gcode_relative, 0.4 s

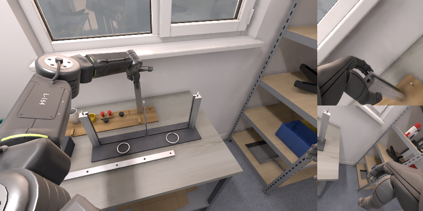R 489 -187 300, 1 2 -100, 100 9 1, 46, tips 12 10 105, 20 69 106, 5 69 106, -8 34 56, -18 33 50. L 643 506 213, 0 0 -100, -74 -67 0, 46, tips 13 -10 104, 20 -68 106, 5 -68 105, -8 -34 55, -18 -33 50. Base. Head 32 41. Camera 125 45 667, 63 40 -66, 53 -85 0

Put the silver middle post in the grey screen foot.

T1 G91 G1 X0.0 Y0.0 Z0.0 A0.0 B0.0 C0.0 S46.6
T2 G91 G1 X-0.4 Y-0.4 Z-1.1 A0.0 B0.0 C0.0 S32.0
T2 M100 (thumb) 0.1 -5.8 0.2
T2 M100 (index) 0.0 7.1 0.0
T2 M100 (middle) 0.0 6.7 0.0
